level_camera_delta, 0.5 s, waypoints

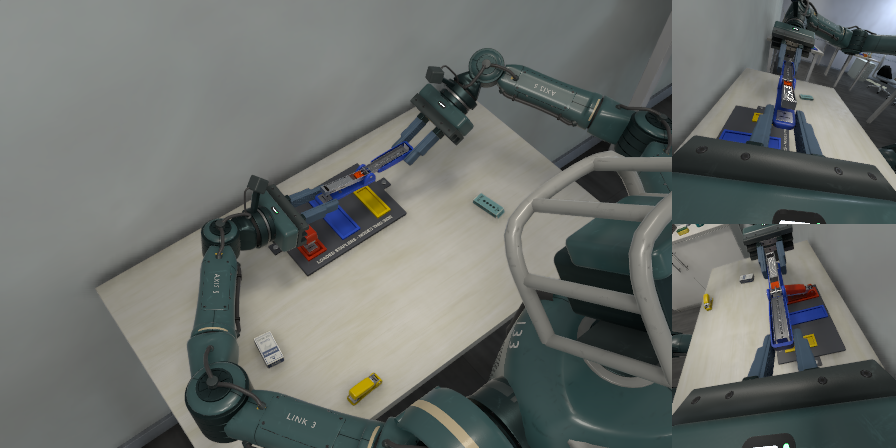R 116 982 864, -69 54 -48, -57 0 82, 26. L -30 989 762, 81 18 56, 57 -1 -82, 28. Base. Camera 1124, -1 81 58, 100 1 0

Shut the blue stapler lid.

R497473498507500490499 L500500500500500500495 B500500500
